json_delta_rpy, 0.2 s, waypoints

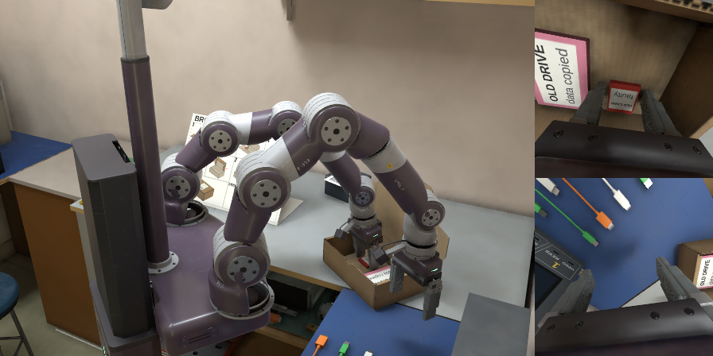R 406 -308 140, 1 0 -100, -3 100 0, 92. L 522 -1 23, 17 1 -99, 0 100 1, 54. Camera -271 -989 874, 40 81 -44, 90 -44 -1

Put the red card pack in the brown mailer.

{"right": {"position": {"x": -0.2, "y": 0.0, "z": 0.1}}, "left": {"position": {"x": -0.3, "y": -0.2, "z": 5.0}, "rotation": {"roll": 0.0, "pitch": -0.1, "yaw": 0.0}}}
